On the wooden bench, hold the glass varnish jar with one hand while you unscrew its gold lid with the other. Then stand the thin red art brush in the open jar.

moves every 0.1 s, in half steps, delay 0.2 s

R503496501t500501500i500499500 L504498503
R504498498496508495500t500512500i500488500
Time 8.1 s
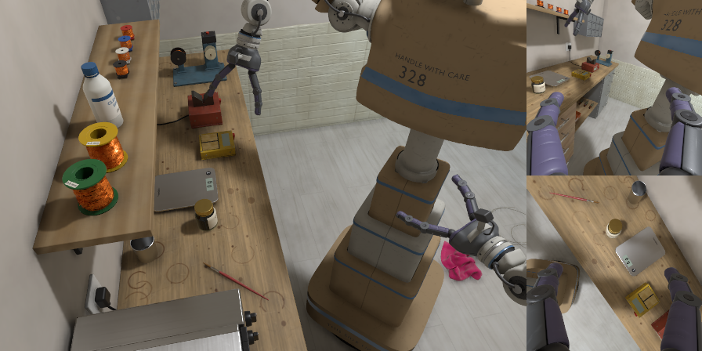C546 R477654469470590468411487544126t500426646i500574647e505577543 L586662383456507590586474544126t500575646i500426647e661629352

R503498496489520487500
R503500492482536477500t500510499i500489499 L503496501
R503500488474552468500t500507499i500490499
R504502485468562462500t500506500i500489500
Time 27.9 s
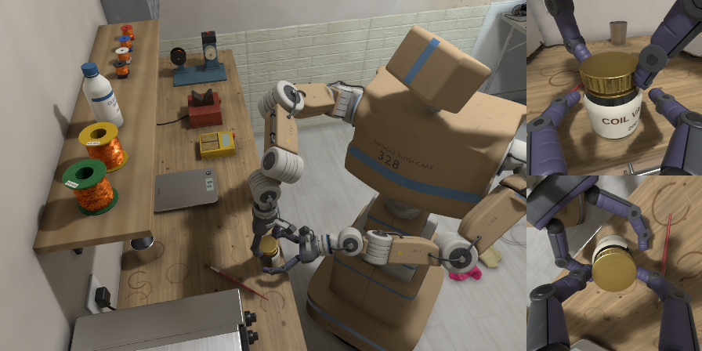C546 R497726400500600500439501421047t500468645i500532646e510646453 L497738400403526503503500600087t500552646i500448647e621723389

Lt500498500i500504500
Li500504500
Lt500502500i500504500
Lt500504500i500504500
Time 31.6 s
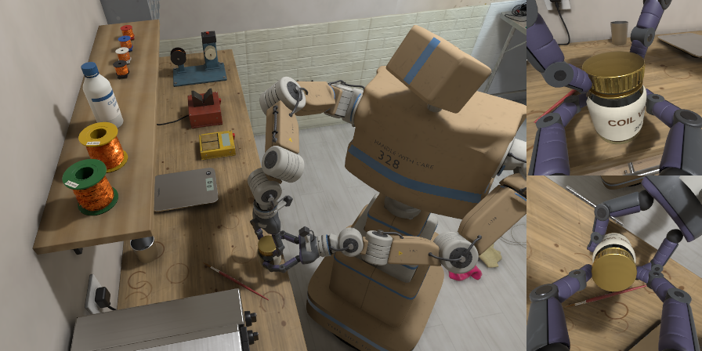C546 R497726400501600500562499422047t500468645i500532646e511643454 L497738400403526503503500600054t500538645i500468646e621723389

R501496502501394502500
R501496502501394502500e505506491
R501496502499394503500
R500496500499392503500e504506494
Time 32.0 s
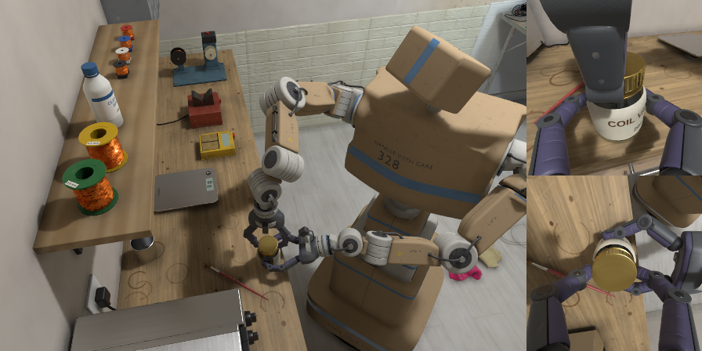C546 R498726400501600500600499491047t500468645i500532646e511643454 L497738400403526503503500600054t500538645i500468646e621723389

R500496500499392503500
R500494500498394501500e504504494
R500494500498394501500e500508496 Li500551475
R500496500496392502500
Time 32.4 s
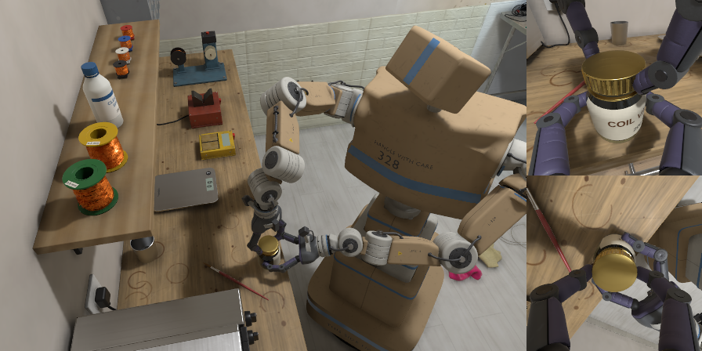C546 R498726400501600501576499565047t500468645i500532646e511643454 L497738400403526503503500600054t500538645i500467646e621723389

R501496502496392502500e499502498
R503496501496392502500e496506497
R502496499498392501500
R503494501498392501500e503502496
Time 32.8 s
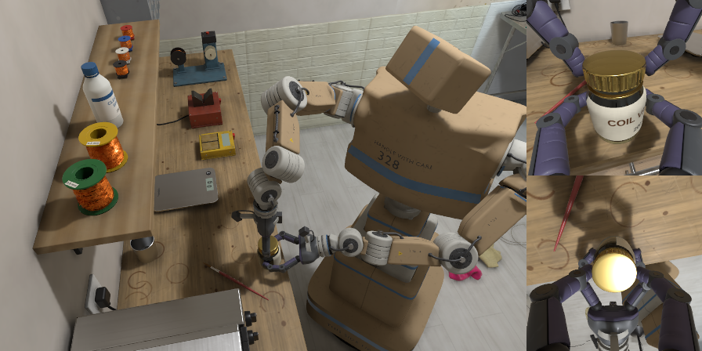C546 R497725400501600501497499600047t500468645i500532646e511643454 L497738400403526503503501600054t500538645i500468646e621723389

R503494501498396501500e498508496
R503494501497396499500
R503492501500392500500e505500497
R503490501500394500500e509496496
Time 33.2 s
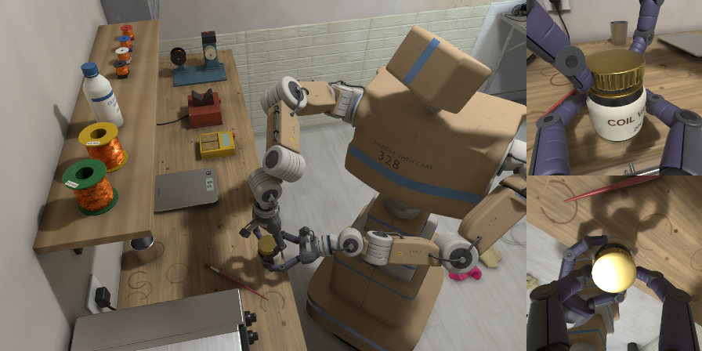C546 R497725400500600501426500567047t500468645i500532646e511643454 L497738400403526503503500600054t500538645i500467646e621723389

R503494501500412500500
R503496501500452500500
hold
hold
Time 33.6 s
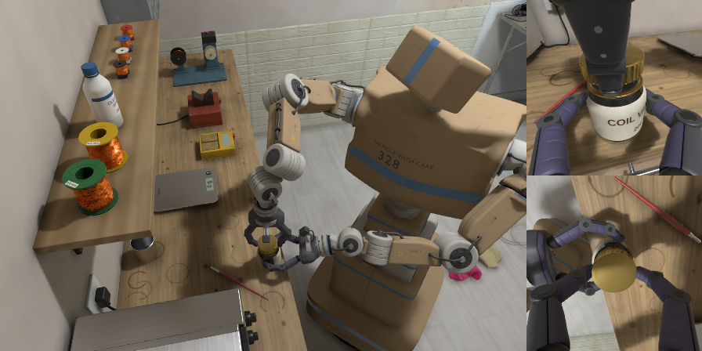C546 R497724400500600500400500499047t500468645i500532646e513640454 L497738400403526503503500600054t500538645i500468646e621723389

R501488502
R502476504
R499470516498506501500
R494474534500512500500
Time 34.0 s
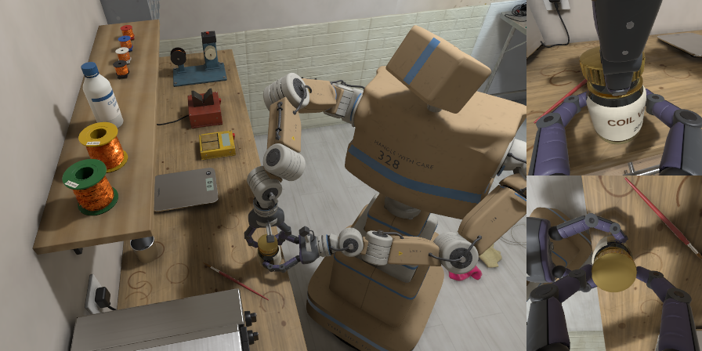C546 R497723400501600501400501492047t500468645i500532646e513640454 L497738400403526503503500600054t500538645i500468646e621723389

R483486562500522500500
R476502583500528500500
R474514593500532500500
R475526590502534499500
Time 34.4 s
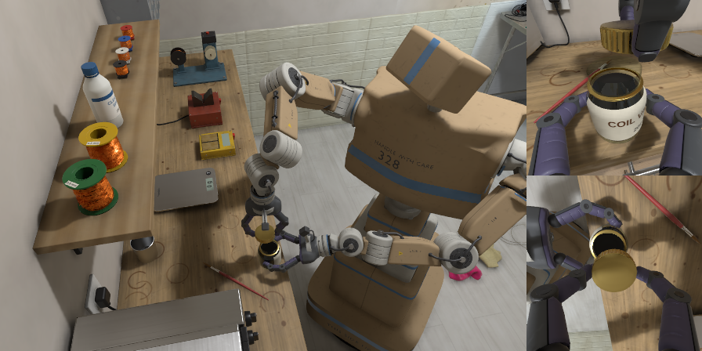C546 R495719407500600500400500501047t500468645i500532646e509636462 L497738400403526503503500600054t500538645i500468646e621723389

R479546577503532501500e447538557
R482562564501530502500
R487570551500526500500
R492566539500520500500e465556524
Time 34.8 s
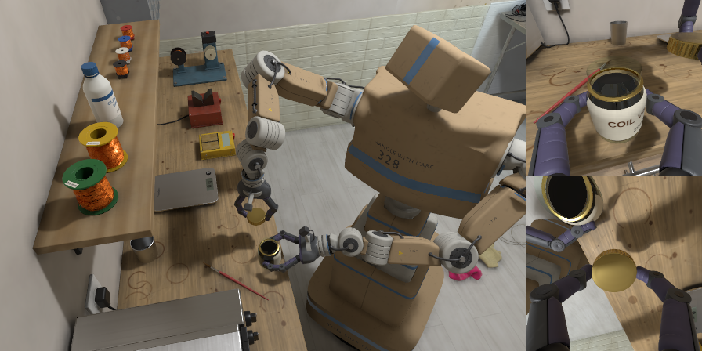C546 R489724424501600500403501522047t500468645i500532646e497639479 L497738400403526503503500600054t500538645i500468646e621723389

R495552522501512502500
R498538510501506502500
R502524504
R504516503
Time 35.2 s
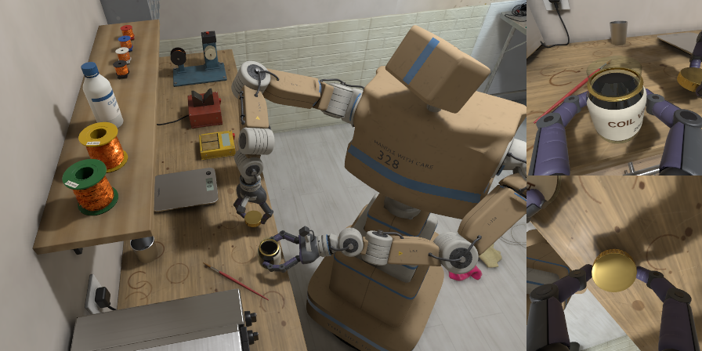C546 R486739435500600500408500539047t500468645i500532646e489650485 L497738400403526503503500600054t500538645i500468646e621723389

R503506501
hold
hold
hold
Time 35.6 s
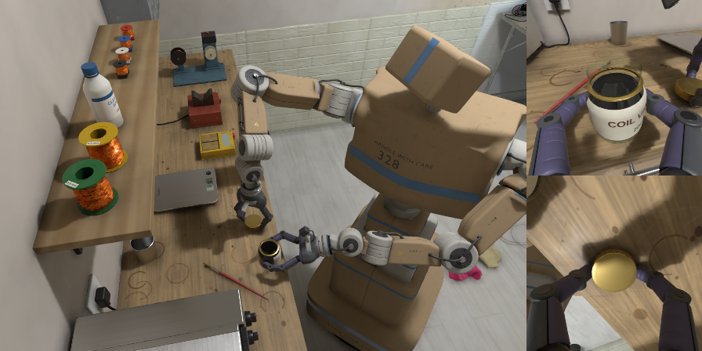C546 R486745435500600500409500541047t500468645i500532646e489652485 L497738400403526503503500600054t500538645i500468646e621723389

R503500501t500519495i500472491 Lt500481496i500528492
Rt500501500i500499500 Lt500500501i500501500
Rt500498500i500502500e494516501 Lt500502500i500498500
R503496501t500496500i500504500 Lt500503500i500496500
R503488501t500491500i500511500 Lt500509499i500488500
R504480500t500476500i500525500 L506496499t500518499i500479500
R506468499496500502500t500477500i500525500 L518492500t500514500i500483500
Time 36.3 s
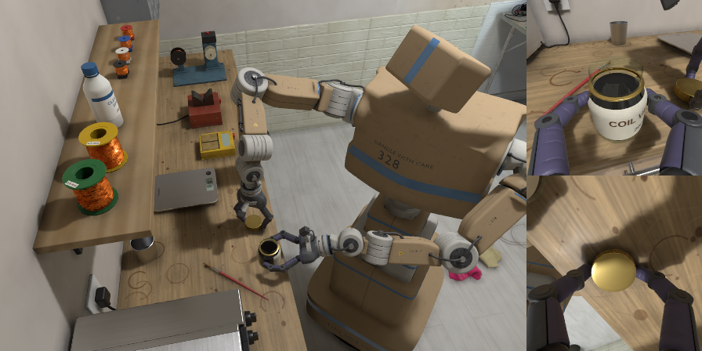C546 R486745435499600500409499541053t500464645i500534646e488654485 L497738400403526503503500600060t500542646i500465646e621723389

R509456496493502503500i500517500 L531488500t500505501i500490500
R518454491486502507500t500495500i500506500 L549480501e535514472
R527454482477504513500 L565474497
R535458476470506517500 L574470493501498497500t500499500
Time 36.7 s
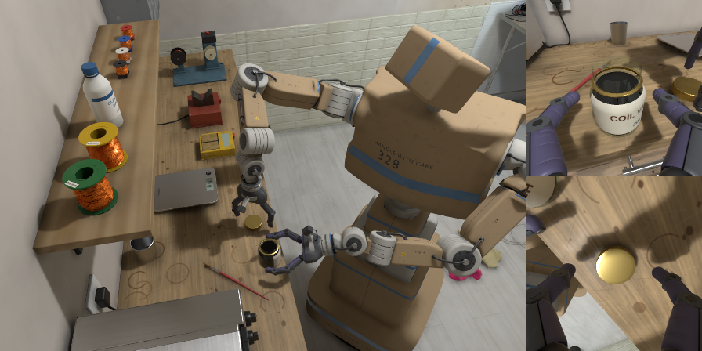C546 R487739435498600497409500541102t500441646i500559647e488651488 L500737400403526503503500600094t500557646i500447647e624725387

R539462470465506519500 L576468488501496493500
R540470467463506520500 L575468477500494487500e542498464
R541474465459506522500 L579468466500490482500e534488459
R540480463459506520500 L580466459501488479500e520484468
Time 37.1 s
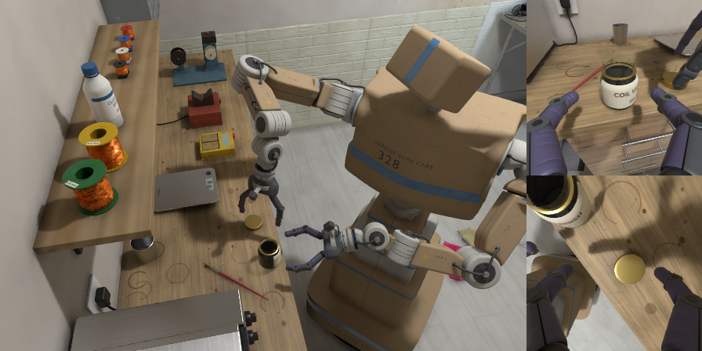C546 R493730429486596477411498545104t500440646i500560647e489649494 L515731398404528501501499600092t500555646i500446647e635729380

R537486462460506519500 L574468460502488477500e497494493
R534490461462506518500e517488438 L557476466499490480500e479498512
R538496459465502515500e532474420 L539484475500492487500e475498517
R544504463473498509500e575428408 L522490485e478496510
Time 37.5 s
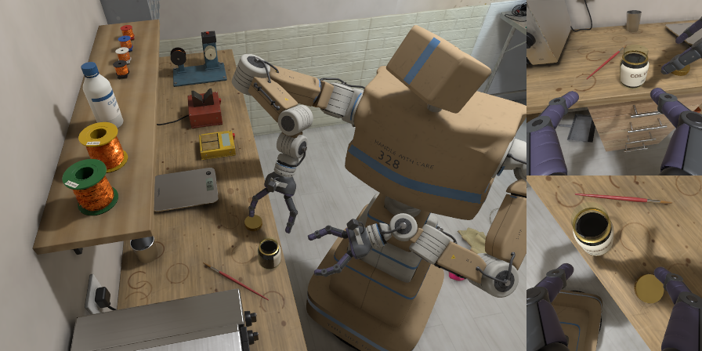C546 R500726420469582451413498550104t500440646i500560647e490647490 L532724390409541494493499600092t500555646i500446647e640727375

R519498480482502509500e612396424 L509496496500498496500e488496503
R496488495488504508500e585424461
Re530474492
R499498503
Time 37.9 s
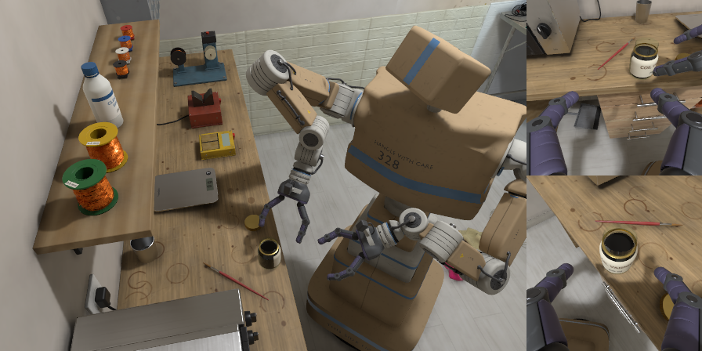C546 R506726412462567436414500551104t500440646i500560647e506632472 L537723386412547491490500599092t500555646i500446647e637727377

hold
R502498499500502500500t500506500i500495500
R500504496502504499500i500489500
R498514487504508498500e498518477
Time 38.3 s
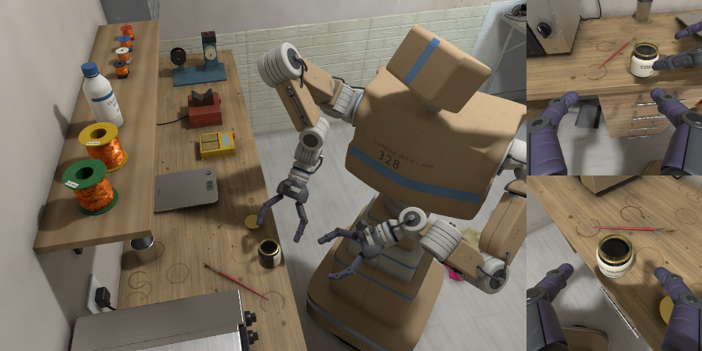C546 R505725412461565435415500552104t500440646i500560647e510629471 L537723386412547491489500599092t500555646i500446647e636727377

R490524476504512498500i500496500e490536465
R484532468504514498500t500501500i500498500e478550464
R482534467504510498500t500502500e468558475
R482532471502506499500t500503500e464560486
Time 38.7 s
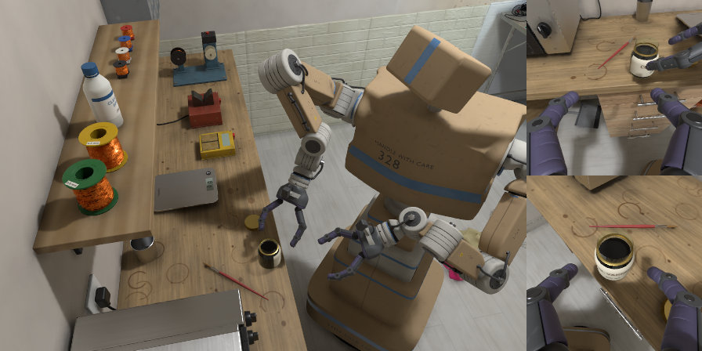C546 R504728410459567438417500556089t500445646i500550647e510632466 L537723386412547491489500599092t500555646i500446647e636727377

R486524480t500501500e470546497
R492514488t500506501i500490500e477532502
R497504495t500503500i500499500e486518503
Rt500508500i500490500e495506503
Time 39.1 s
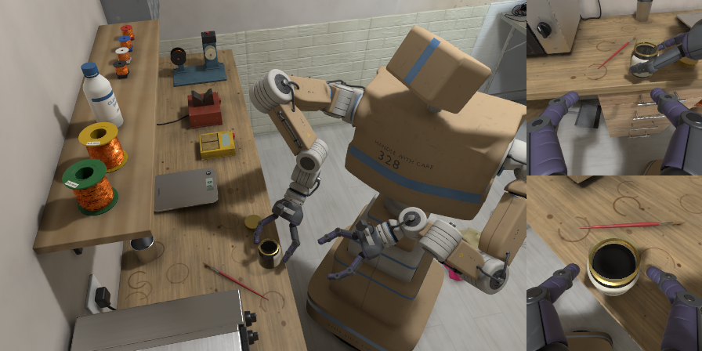C546 R499736403456569442421500561086t500448646i500550647e503643463 L537723386412547491489500599092t500555646i500446647e636727377

Rt500499500i500504500
Rt500498500
Rt500502500i500495500
Ri500496500
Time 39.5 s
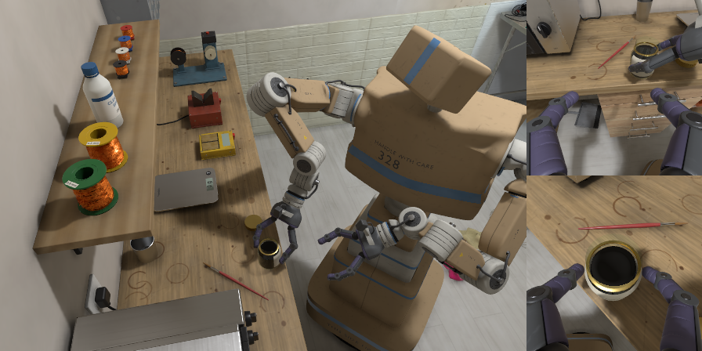C546 R498737402456568442421500561073t500453646i500543647e502645463 L537723386412547491489500599092t500555646i500446647e636727377

Rt500505500
Rt500504500i500495500
Rt500504500
Rt500504500i500495500
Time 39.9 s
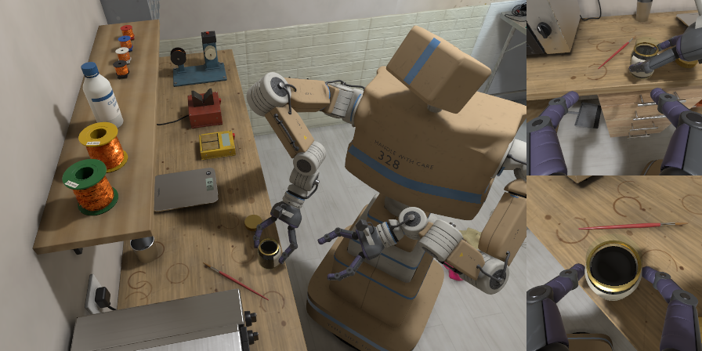C546 R498737402456568442421500561070t500456646i500542647e502645463 L537723386412547491489500599092t500555646i500446647e636727377

Rt500504500i500495500
Rt500506499i500491498
Rt500520496i500471492
Rt500533490i500454481
Rt500537488i500449477
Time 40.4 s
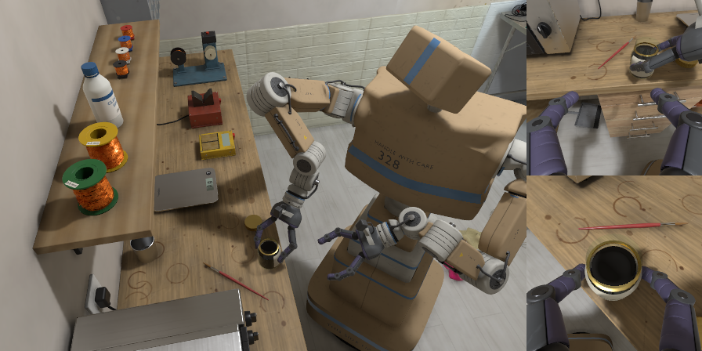C546 R498737402456568442421500561061t500460646i500537647e502645463 L537723386412547491489500599092t500555646i500446647e636727377

R500490504t500538487i500448476e493504508
R493482508500502500500e483506519
R477476518500506500500e469512537
R462476527500508500500e456524557
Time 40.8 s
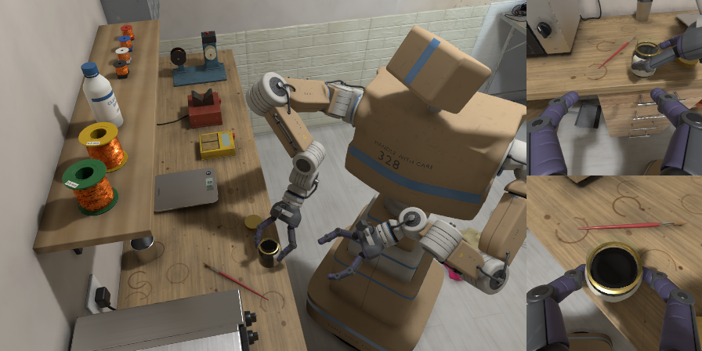C546 R498737402456569442421500561058t500462645i500536646e501645464 L537723386412547491489500599092t500555646i500446647e636727377

R446478540498510501500e450536571
R437484544498512501500e451544577
R431490547500514500500e459542580
R431492547500514500500e470536577
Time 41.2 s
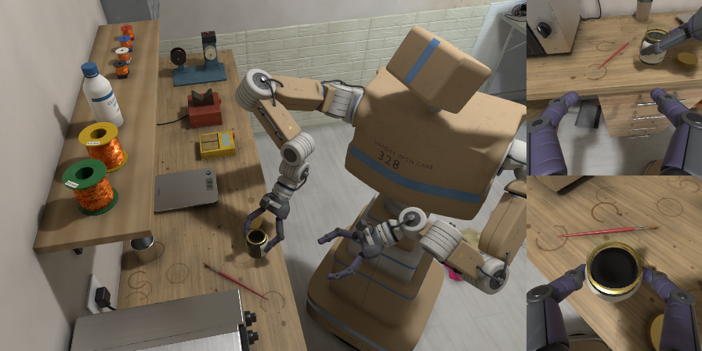C546 R488733409452569445425500566058t500462645i500536646e493649476 L537723386412547491489500599092t500555646i500446647e636727377

R433494546499514503500e475542577
R432496548499514503500
R432500548500514500500
R437500544500514500500
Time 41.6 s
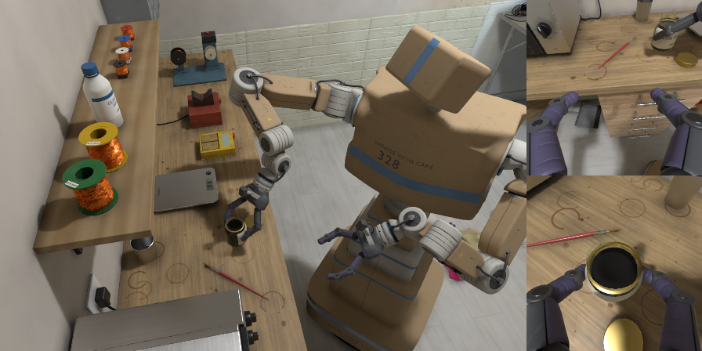C546 R474732418447568450431500573058t500462645i500536646e485658494 L537723386412547491489500599092t500555646i500446647e636727377

R438502541500514500500
R445506538500512500500
R459508531499508503500
R475510521499506503500
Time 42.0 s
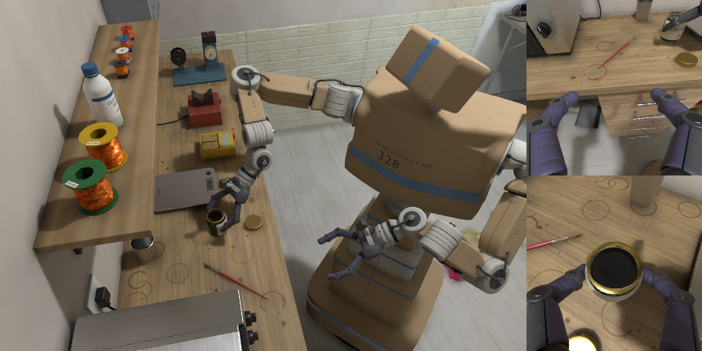C546 R457734429442569456440500580058t500462645i500536646e484664508 L537723386412547491489500599092t500555646i500446647e637727377

R487508511
R495504504500502500500
R502500504
hold
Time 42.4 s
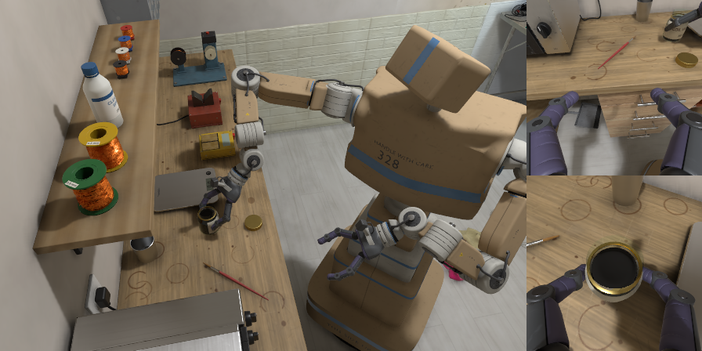C546 R451737433440568458443500582058t500462645i500536646e484668513 L537723386412547491489500599092t500555646i500446647e637727377

hold
hold
R503500501t500532492i500454485
Rt500517500i500472495
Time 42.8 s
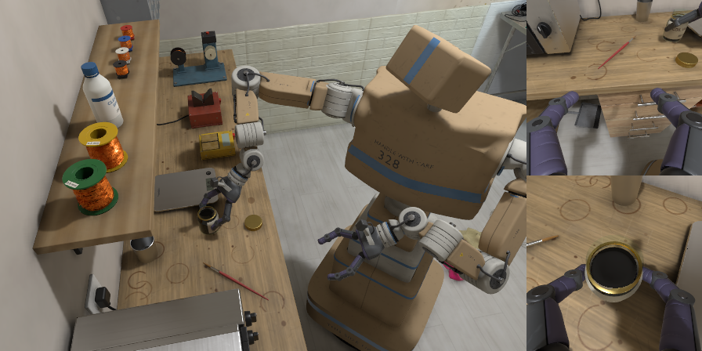C546 R451737433440568459444500583058t500462645i500536646e484668513 L537723386412547491489500599092t500555646i500446647e637727377

Rt500493506i500502506
Rt500473503i500525503
Rt500466498i500533499
hold
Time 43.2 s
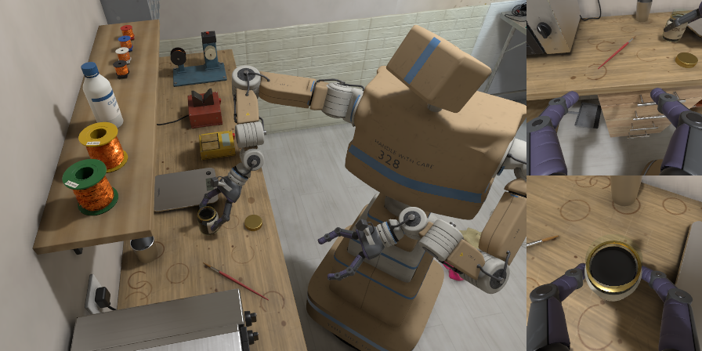C546 R451737434440568459444500583063t500458650i500538650e484668513 L537723386412547491489500599092t500555646i500446647e636727377

Ri500519496
Rt500496499
Rt500499500
Rt500499500
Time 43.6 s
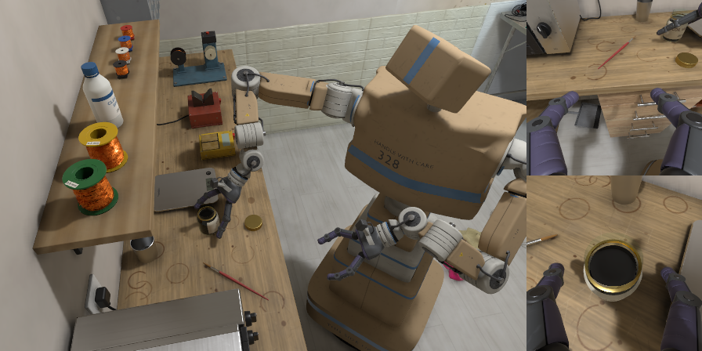C546 R451738434440568459444500583126t500427646i500571647e484668513 L537723386412547491489500599092t500555646i500446647e637727377

R503490501t500510500i500489500
R505474502t500512500i500488500
R509454505t500511499i500489499
R512434507t500508499i500490499
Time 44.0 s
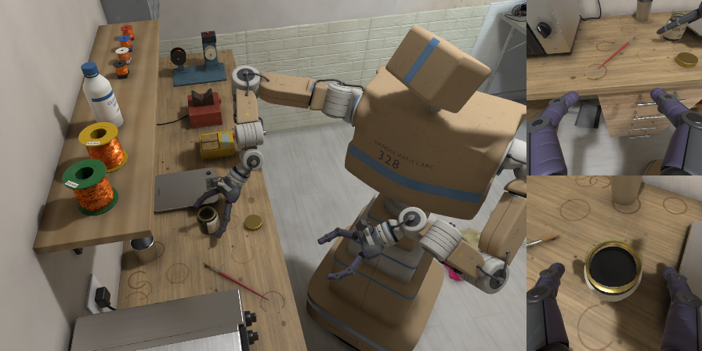C546 R451736434440568459444500583120t500431647i500568647e484668513 L537723386412547491489500599092t500555646i500446647e637727377

R514422506499504498500t500506500i500489500
R516422501493510495500t500505500i500488500
R517432489485524487500t500505500i500488500
R518448473473544476500t500507500i500488496e508442443
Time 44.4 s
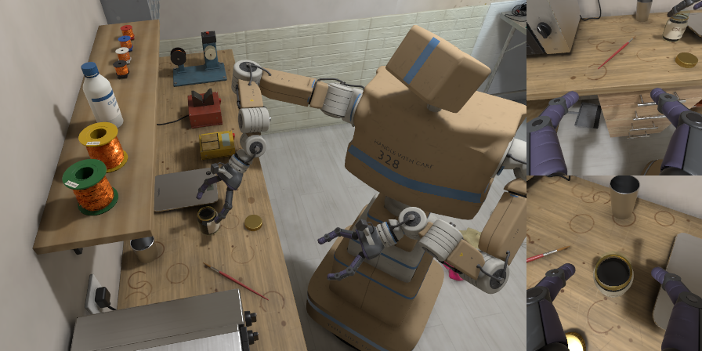C546 R454723435440568459445502584095t500442646i500554647e485664515 L537723386412547491489500599092t500555646i500446647e637727377

R519464462463560469500t500508500i500488491e515430426
R519468457457568465500t500508500i500486485e521434423
R519472457456570464500t500508497i500489488e525444428
R519478457454572465500t500508494i500490493e527456427
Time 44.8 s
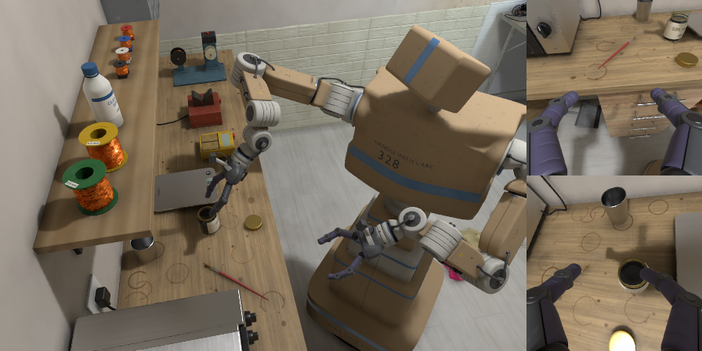C546 R457713428439571464480530593071t500451646i500538641e487652505 L537723386412547491489500599092t500555646i500446647e637727377

R519486457454572469500t500508491i500497498e530464428
R520490455455574471500t500511488i500495499e529476426
R520494455455574471500t500511489e525490428
R521500456454574473500t500509493e529490431
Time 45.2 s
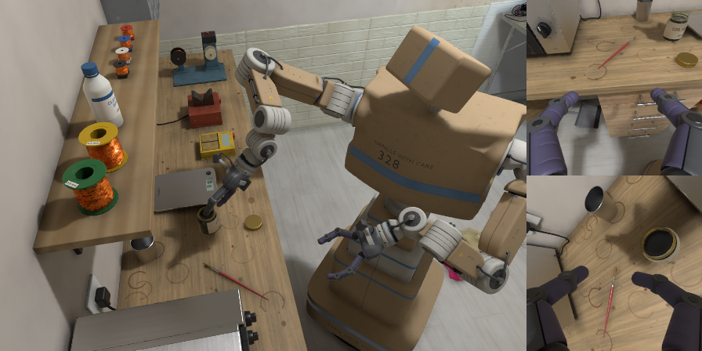C546 R460709419440575472538558572049t500462639i500528631e493641490 L537723386412547491489500599092t500555646i500446647e636727377

R519506457455576475500t500506498e529498431
R519514457455578475500t500499503i500497499e528510429
R519524457456576479500t500502502i500487495e530514430
R520530455456578482500t500503499i500501500e531524427
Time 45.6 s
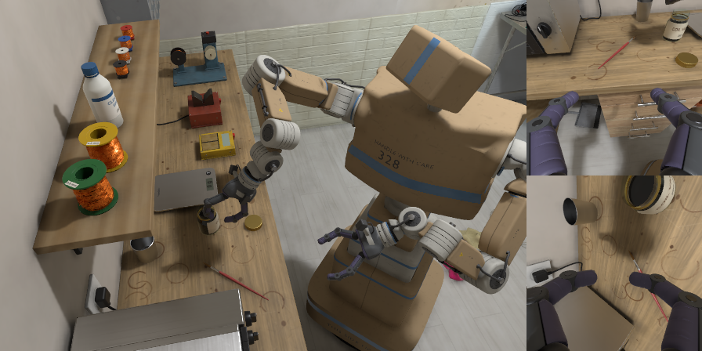C546 R464711409441578480577562517035t500473630i500525631e499639475 L537723386412547491489500599092t500555646i500446647e636727377

R520532455456578483500i500503501
R519538457455580484500e531540432
R519544457455580486500e538542433
R519550457456580488500
